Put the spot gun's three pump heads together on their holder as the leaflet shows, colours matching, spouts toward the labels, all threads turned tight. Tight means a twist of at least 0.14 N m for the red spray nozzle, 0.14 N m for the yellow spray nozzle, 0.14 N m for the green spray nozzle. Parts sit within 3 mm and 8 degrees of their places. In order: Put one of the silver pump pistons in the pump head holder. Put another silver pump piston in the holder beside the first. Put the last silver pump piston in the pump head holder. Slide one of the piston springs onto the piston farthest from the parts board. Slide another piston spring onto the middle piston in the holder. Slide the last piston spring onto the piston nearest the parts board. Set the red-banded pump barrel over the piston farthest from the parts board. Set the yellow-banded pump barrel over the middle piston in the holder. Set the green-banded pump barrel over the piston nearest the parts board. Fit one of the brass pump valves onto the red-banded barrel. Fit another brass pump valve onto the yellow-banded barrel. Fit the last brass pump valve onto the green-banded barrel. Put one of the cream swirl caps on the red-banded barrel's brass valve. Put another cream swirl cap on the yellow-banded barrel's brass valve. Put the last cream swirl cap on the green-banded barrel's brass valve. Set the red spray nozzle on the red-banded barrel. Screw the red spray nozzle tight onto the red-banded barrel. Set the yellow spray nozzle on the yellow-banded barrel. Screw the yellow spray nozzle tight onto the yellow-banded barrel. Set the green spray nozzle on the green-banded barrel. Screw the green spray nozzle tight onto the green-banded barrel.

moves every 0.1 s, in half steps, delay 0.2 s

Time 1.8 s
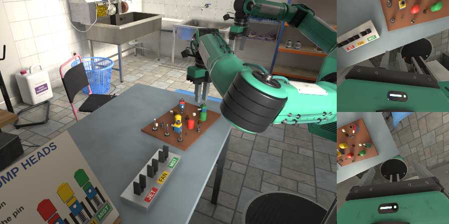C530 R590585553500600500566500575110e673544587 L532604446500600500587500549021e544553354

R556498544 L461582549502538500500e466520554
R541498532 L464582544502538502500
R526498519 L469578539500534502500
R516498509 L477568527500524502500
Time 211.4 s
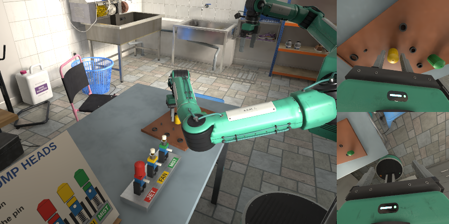C530 R606585565500600500566500575110e692547594 L515655497498600500597502525044e530609407

L502498500
hold
hold
hold
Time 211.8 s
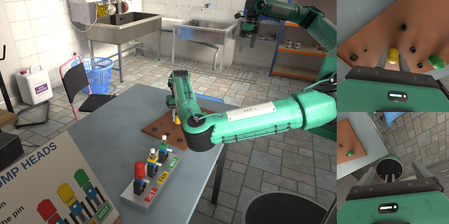C530 R606585565500600500566500575110e692547594 L515656497498600499597502525030e530609406

hold
L502482498
L500464492500498500500
L493452467500492500500
L485446438500484500500
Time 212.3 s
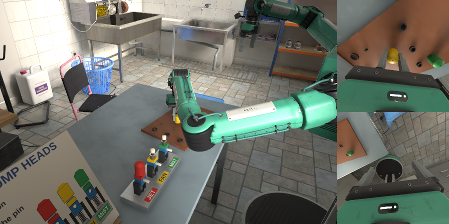C530 R606585565500600500566500575110e692547594 L515653497498600500597502525030e530608406

L479450417500478498500
L477458409500474498500
L476462405500474500500
L477464407498476500500
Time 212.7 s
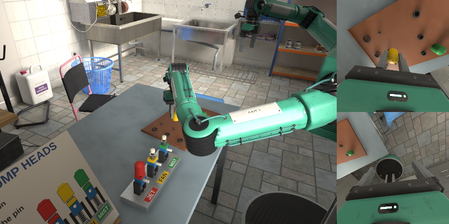C530 R606585565500600500566500575110e692547594 L511643482498600500592502538030e529604396

L479464406498474498500
L477462407500474500500e517470425
L477462407500474500500e520464427
L479462406500474500500
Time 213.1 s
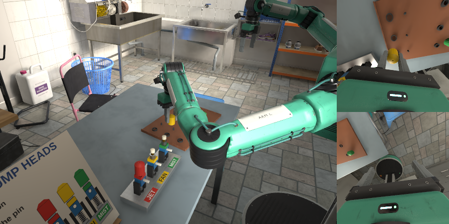C530 R606585565500600500566500575110e692547594 L506635462499600499583502556030e532599377

L477462407500476500500
L477462409500476498500
L477462409498474498500
L477462407498474500500
